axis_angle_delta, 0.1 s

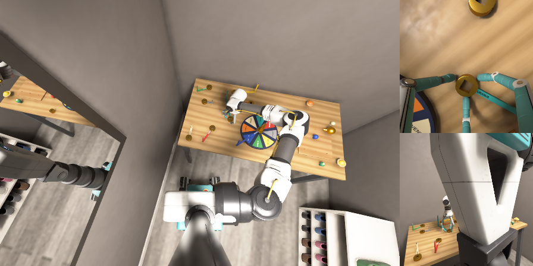R 599 -228 776, -1 0 -100, 99 14 -1, 51, tips 0 -32 199, 28 16 199, -27 16 199. Base. Camera 41 -8 1926, 36 1 -93, 1 -100 0

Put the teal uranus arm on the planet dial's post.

position: 0.0 0.0 -0.3; rotation: 0.00 -0.99 0.15 0.2; gripper: 4.4; thumb: 0.0 0.4 0.0; index: -0.4 -0.3 0.0; middle: 0.4 -0.2 0.0
